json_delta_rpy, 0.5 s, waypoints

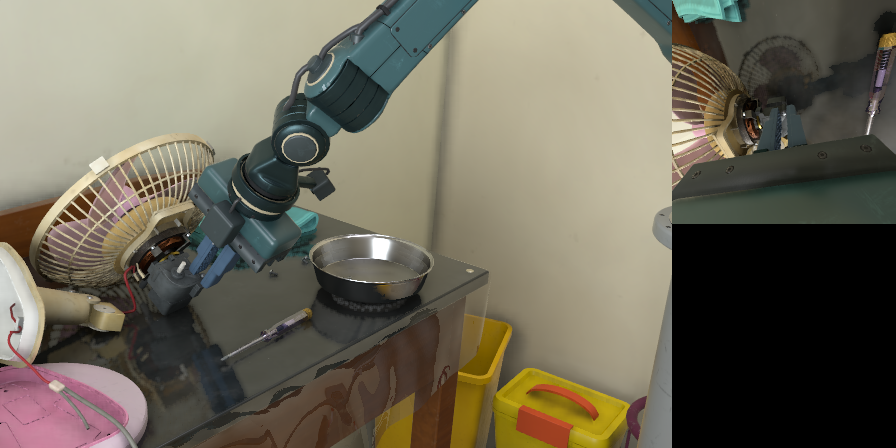R 602 16 55, 44 -37 -82, -65 50 -57, 10. Camera 537 856 426, -8 -93 -35, -100 7 4

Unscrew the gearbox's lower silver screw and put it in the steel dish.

{"arm": {"position": {"x": 0.1, "y": -0.2, "z": 0.1}, "rotation": {"roll": 18.3, "pitch": -8.4, "yaw": -30.9}, "grip": 0.00}}
